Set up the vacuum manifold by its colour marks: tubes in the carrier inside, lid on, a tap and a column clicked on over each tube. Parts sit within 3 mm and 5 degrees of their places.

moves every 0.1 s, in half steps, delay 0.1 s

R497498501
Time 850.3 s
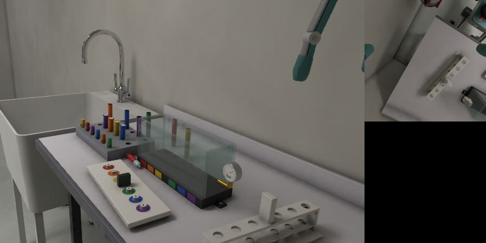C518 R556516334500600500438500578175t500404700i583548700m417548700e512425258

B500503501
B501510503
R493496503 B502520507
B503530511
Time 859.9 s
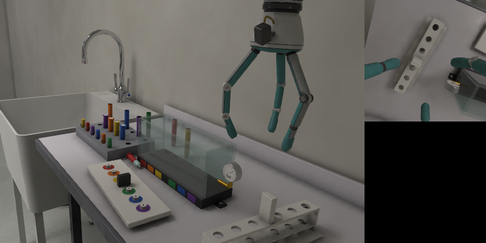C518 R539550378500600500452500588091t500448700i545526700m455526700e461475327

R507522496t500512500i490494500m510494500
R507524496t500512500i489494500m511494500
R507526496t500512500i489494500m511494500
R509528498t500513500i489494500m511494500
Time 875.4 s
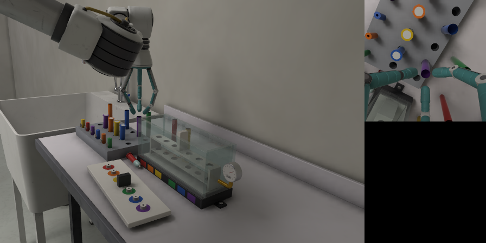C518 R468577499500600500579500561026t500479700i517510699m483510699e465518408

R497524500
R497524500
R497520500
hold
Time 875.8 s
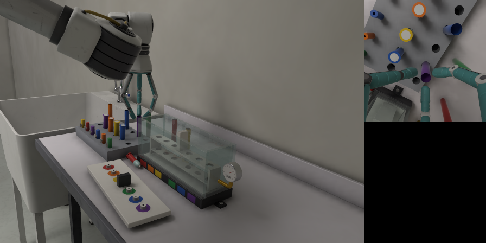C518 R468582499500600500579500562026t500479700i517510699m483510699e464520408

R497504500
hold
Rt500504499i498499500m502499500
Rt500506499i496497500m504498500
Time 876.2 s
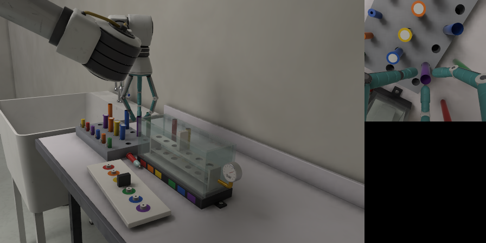C518 R468583499500600500579500562026t500480700i517510699m483510699e464520408

Rt500506500m504498500
Rt500504500i496498500m504497500
Rt500504500i496498500m504497500
Rt500505500i496498500m504497500
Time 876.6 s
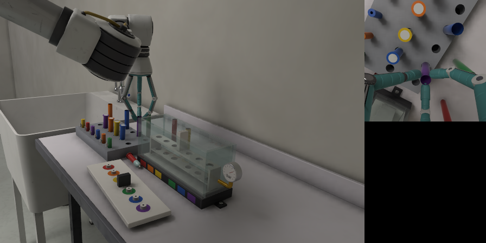C518 R468583499500600500579500562015t500486699i512507699m488507699e464521408

Rt500501500i499499500m501499500
Rt500504498i494496497m506496497
R497492500t500506497i491494496m509495496
R497468500i491495496
R497436500i492496497
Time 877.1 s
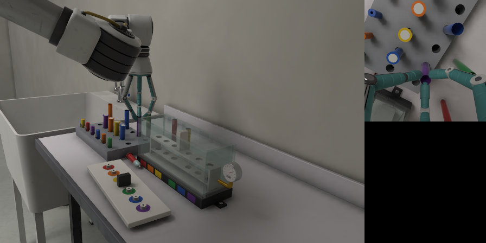C518 R468583499500600500579500562012t500488699i511506699m489506699e464520408

R499402499e522448504
R500378494e537412499
R510370478500496500500e545394481
R522372459500492500500e547386463
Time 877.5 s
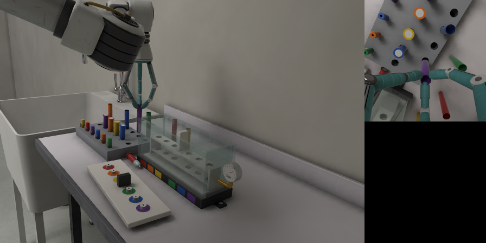C518 R468570499500600500579500562011t500488699i511507699m489506699e467513408

R538388437499488501500e540408440
R550402421499486501500e535416426
R559420407499484501500e529428412
R565432399499482501500e523442402
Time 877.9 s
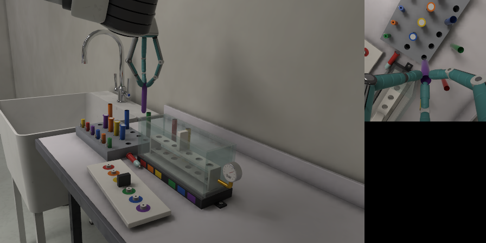C518 R473552492500600500576500565011t500488699i511507699m489506699e474497400

R567446392499480501500e514462399
R569454391499478501500e508470401
R570462389500478500500i492495497m509497497
R572470388500478500500
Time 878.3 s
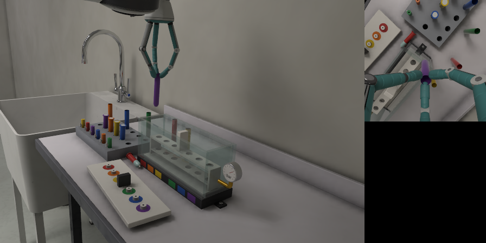C518 R486541473500600500567500574011t500488699i511507699m489506699e477488384

R573476387499478501500
R575482385499478501500
R575490385497480500500
R573496384499480499500
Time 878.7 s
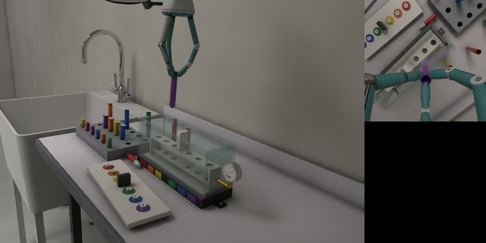C518 R498537454499600500557500582011t500488699i511506699m490506699e477485368

R573500384499478499500
R572508385500478500500
R569520391500480500500
R564530400500482500500
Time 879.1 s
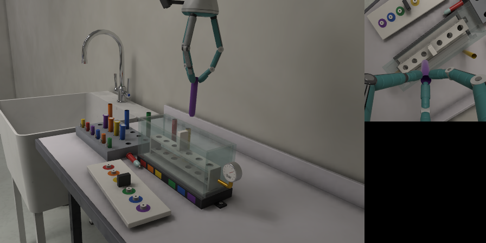C518 R511537435499600500546501589011t500488699i511506699m490506699e474483354

R548538425499486499500
R530540452499490499500
R511528477
hold
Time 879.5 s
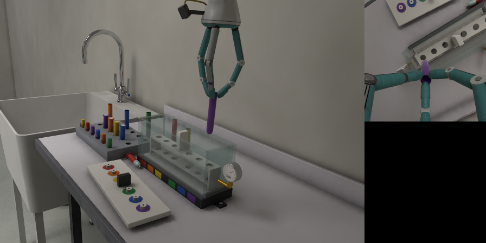C518 R520542422499600500539501592011t500488699i511506699m490506699e471483345

R497502497
hold
hold
hold
hold
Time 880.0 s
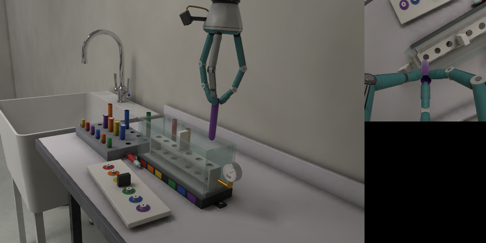C518 R522545420499600499537501593011t500488699i511506699m490506699e471483344

hold
R496496501
hold
Rt500505499i491496497m508495497
R496496501
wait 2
R494518500501500499500
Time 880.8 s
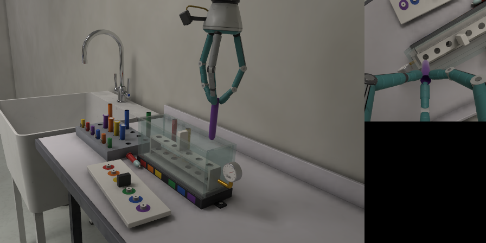C518 R522545420499600499537501593011t500488699i511507699m489506699e471483345

R496540498503500497500
R495556497
R497556497
R496556498m509497497
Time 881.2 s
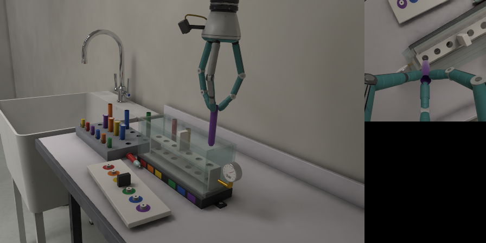C518 R521551420500600500537500593011t500488699i511507699m489506699e470484343

R497558500
R496560501e499504499
R497562500
R497560500
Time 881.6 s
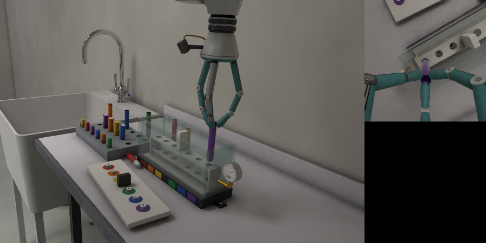C518 R521561420500600501537500593011t500488699i511507699m489506699e470485343

R496560498
R496554498
R496546498
R497528500
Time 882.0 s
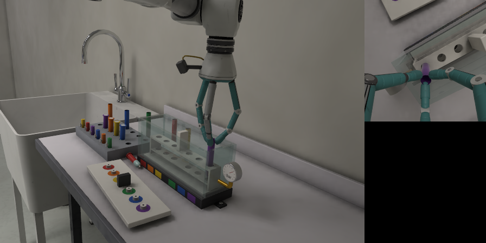C518 R521571420500600500537500593011t500488699i511507699m489506699e470486344

hold
R496502501
hold
hold
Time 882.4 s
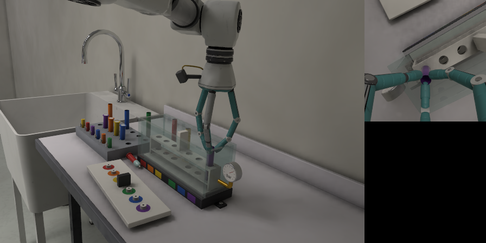C518 R521575420500600501538499593011t500488699i511507699m489506699e470487344

hold
R497498500499500499500
R497500500
R496502501
R496502501
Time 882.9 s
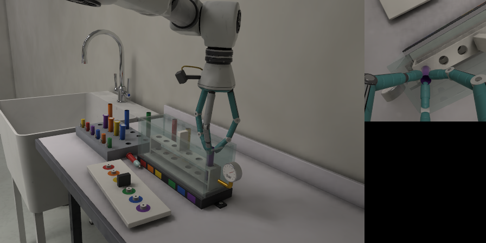C518 R521576420501600500537500593011t500488699i511507699m489506699e470488344

Rt500504499i494496498m507498498
R497500500t500501499i498499499m502499499
Rt500499500i501500500m499500500
Rt500499500i501501500m499501500
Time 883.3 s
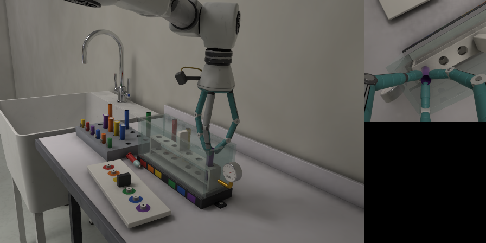C518 R521576420501600500538500593012t500488699i511507699m489506699e470488344

R497498500t500498500i501501500m498501500
Rt500497500i502501500m498501500
Rt500497500i502502500m497501500
Rt500497500i502501500m498501500
hold
R497490500i501500500
R497484500
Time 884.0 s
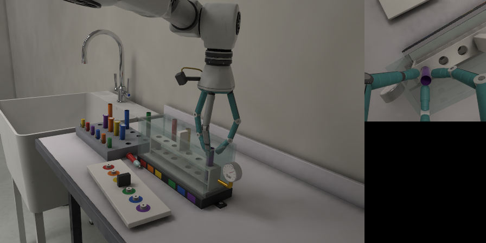C518 R521577420501600500537500593021t500483699i515509699m485508699e470488344

R497472500
R496462501
R494450505
R491442516
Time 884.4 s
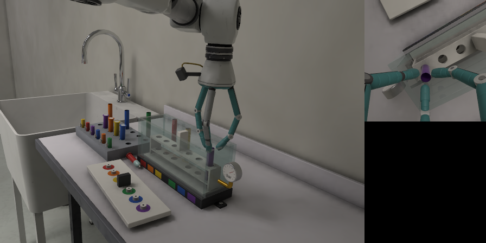C518 R522573420501600500537500593022t500482699i515509699m485508699e470487344

R483444550
R473450583
R464466613
R461478628t500498500i502501500m498502500
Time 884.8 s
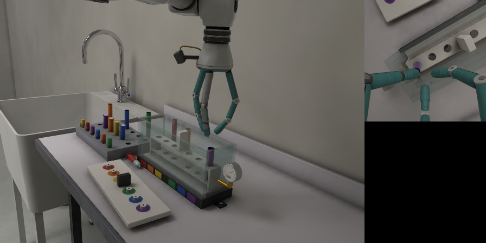C518 R519565427501600500537500593022t500482699i515509699m485508699e471487348

R458490634
R457498635m498501500e519522609
R455504636
R457508635
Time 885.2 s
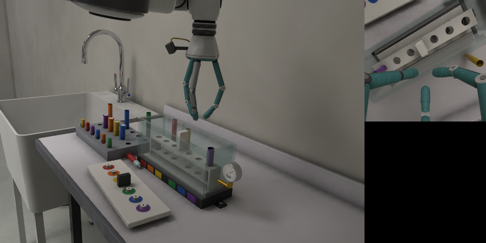C518 R513562449500600500537500593026t500481699i517510699m483510699e475492364

R457514635
R457518632500498500500
R457524632
R459528631
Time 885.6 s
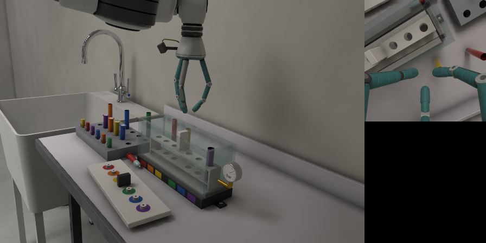C518 R507565471500600499537500593026t500481699i517510699m483510699e476495384

R459538625
R462546614e471520609
R470550586
R480546556
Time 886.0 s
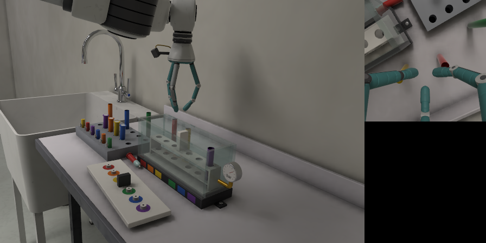C518 R501570490500600499537501593026t500481699i517510699m483510699e472499405

R489530526
R495516510
hold
R497498500
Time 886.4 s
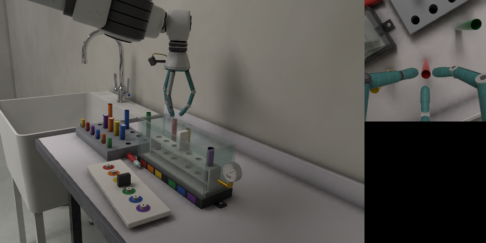C518 R498578500500600499537501593026t500481699i517510699m483510699e470502412

hold
hold
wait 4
R497504497
R497510497
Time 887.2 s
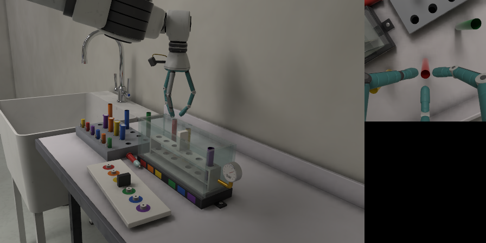C518 R498578500500600500537500593026t500481699i517510699m483510699e470502412

R497520497
R497522500
R496522501
R496518501
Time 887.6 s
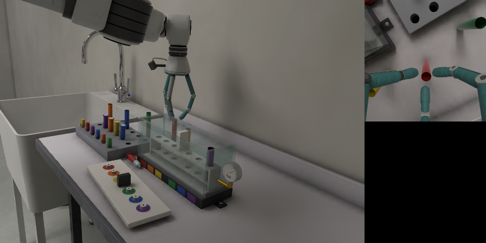C518 R498581500500600500537500593026t500481699i517510699m483510699e469503412

R496512498
hold
hold
Rt500502500i498499500m502499500
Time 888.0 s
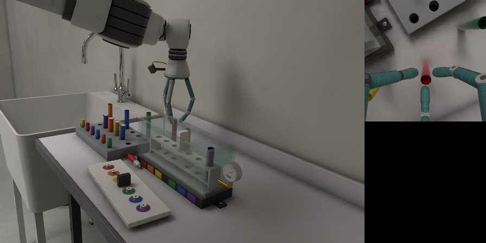C518 R498584500500600500537500593026t500481699i517510699m483510699e469504412

Rt500504500i496497500m504498500
Rt500504500
Rt500504500i496497500m504498500
Rt500504500i496498500m504498500
Rt500504500i496498500m504498500
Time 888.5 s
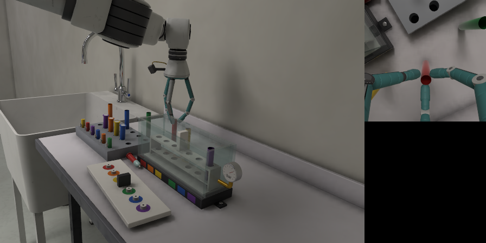C518 R498584500500600500537500593017t500485699i513507699m487508699e469504412

Rt500504500i495498500m500499500
Rt500503499i495497498m505497498
Rt500506498i491495496m510494496
R497498500t500503498i495496497m508496497
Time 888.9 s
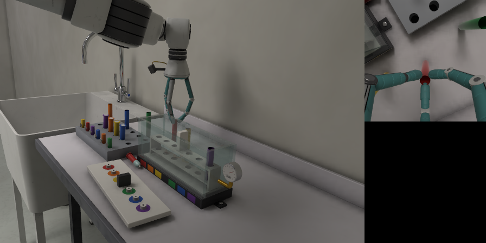C518 R498584500500600500537500593013t500488700i511507700m488507700e469504412

R497492500
R496468498501500501500m506497498
R496434496501498501500i495498498
R495400488500492500500
